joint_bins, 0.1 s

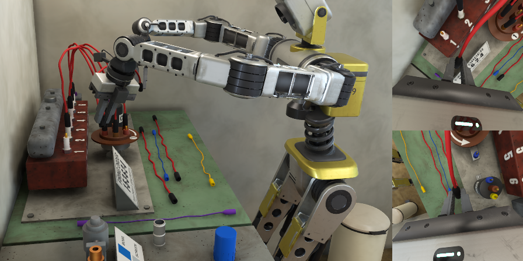R joints 103 53 -100 74 -64 83 -66, 526 -288 188, 4 36 -93, 100 -6 2, 15. L joints 101 27 -94 62 -84 72 -26, 637 147 218, 34 -21 -92, -84 -50 -20, 15. Torso joints 433. Base. Camera 571 1270 608, -15 -92 -35, -99 14 4

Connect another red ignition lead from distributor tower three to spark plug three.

123 125 133 117 137 128 120 1 124 123 133 116 130 118 128 1 128 128 128 128
